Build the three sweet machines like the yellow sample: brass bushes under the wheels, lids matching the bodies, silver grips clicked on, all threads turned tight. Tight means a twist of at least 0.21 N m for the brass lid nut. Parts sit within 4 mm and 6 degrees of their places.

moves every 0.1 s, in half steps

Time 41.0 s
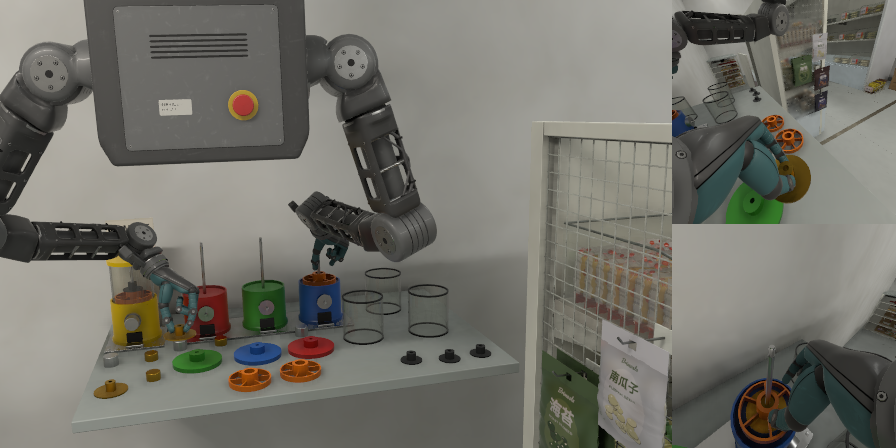C510 R487597647472591531574500567027t515518624i515575625m507544568r490542560e530554535 L410609562501591459400500497007t515468624i516438625m507455563r489457556e332542517

R588462421500518500500i500498500m500500505 L546430607500450498500t504482494
R599486417500528500500t500501500m499500504r500498504e547476414 L544430607500450498500
R603504418500534500500 L542430606500450500500e534520532
R605512420500536500500 L546430607500452500500
R605522420498536500500m500500501 L546430607500452500500
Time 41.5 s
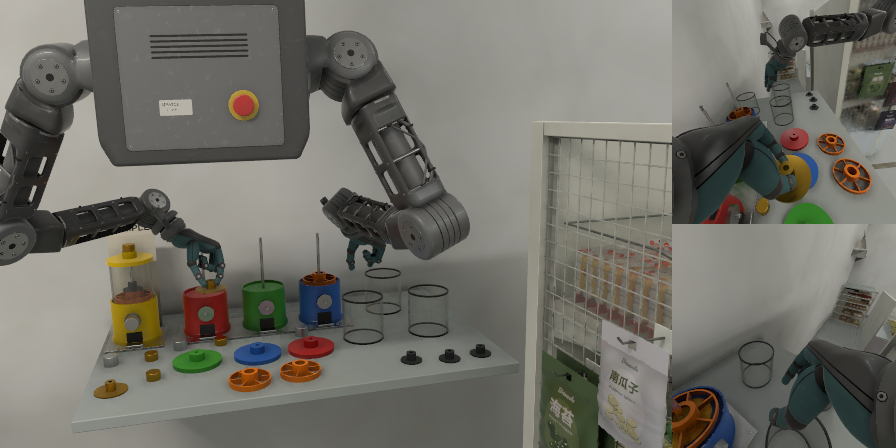C510 R514594624480591538589500545024t515520624i515574625m506544574r490540566e541548514 L424590592520591464412500452007t516468624i516438625m507455563r489457556e340546525

R601532419498536500500 L544430605500452500500
R598544423498534498500e504470428 L544430605502450500500
R596552425500534498500e501472438 L546430605502450500500
R596554427500534500500e495476446 L546430607500450500500
R594554425500536500500e489482449 L546434607500452500500
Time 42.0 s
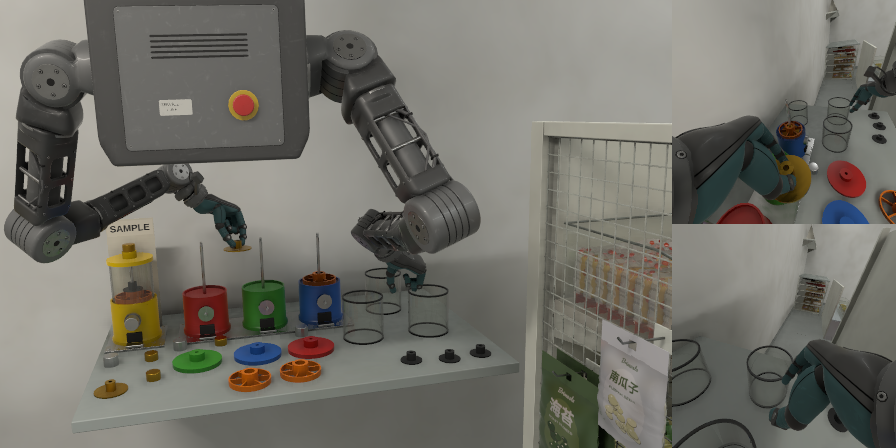C510 R539606605492591541599501517024t515520624i515574625m506544574r490540566e541541496 L436573619533591475440499420007t516468624i516438625m507455563r489457556e352549539

R596554425498536500500e484484457 L546456609500452500500
R596556425498534498500e484486465 L546482605502454500500e565494558
R596556427498534500500e483490473 L539502586502462500500e541486550
R594556427500534500500e485494479 L527510560502472500500e516484541
R590554429500534500500e487498485 L512512531e503488522
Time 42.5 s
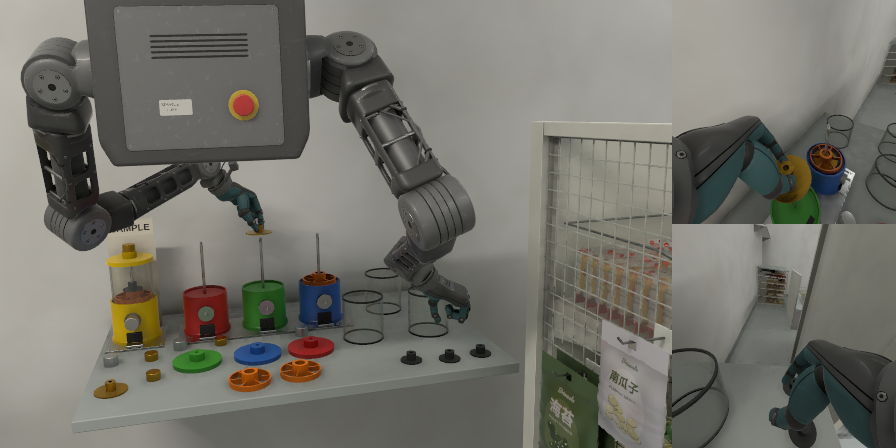C510 R563620586505591541599501487024t515520624i515574625m506544574r490540566e537538487 L446570641539591487469500405007t516468624i516438625m507455563r489457556e365547553

R586550433500532498500e490500493
R569538448498526498500
R548526463498518500500
R523514481500510500500
hold
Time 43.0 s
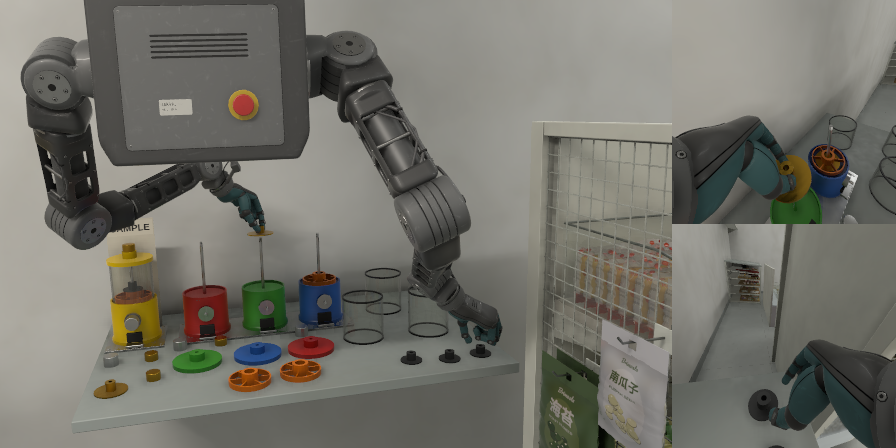C510 R577628576512591539595501470024t515520624i515574625m506544574r490540566e536538486 L446570641539591487469500405007t516468624i516438625m507455563r489457556e365547554

R500500500
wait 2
L500500502
L498502502504500502500
L500506502
L500510500
